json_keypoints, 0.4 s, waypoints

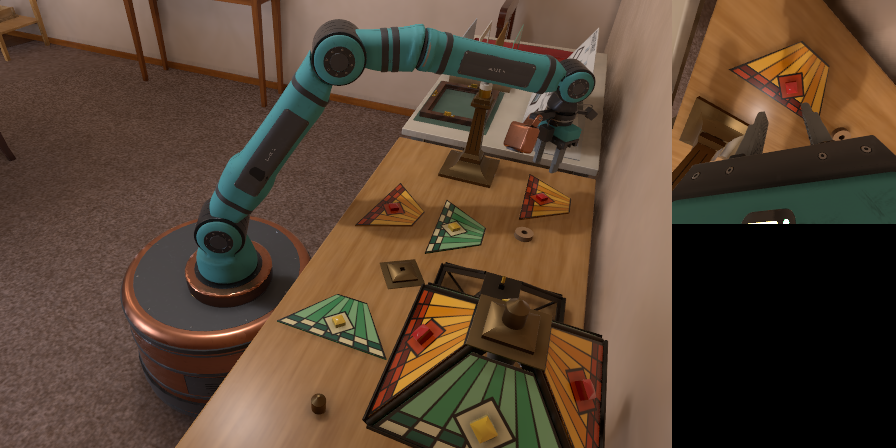R 693 599 111, 0 0 -100, 93 -36 0, 47. Base. Camera 1061 -620 809, -53 58 -62, 74 68 1
{"arm": {"points": [693.2, 598.9, 231.4, 661.5, 611.2, 111.5, 724.2, 586.9, 111.3]}, "base": [0.0, 0.0, 0.000]}

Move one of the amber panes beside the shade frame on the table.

{"arm": {"points": [709.8, 599.6, 137.6, 679.9, 613.7, 17.5, 740.7, 584.9, 17.8]}, "base": [0.0, 0.1, 0.000]}
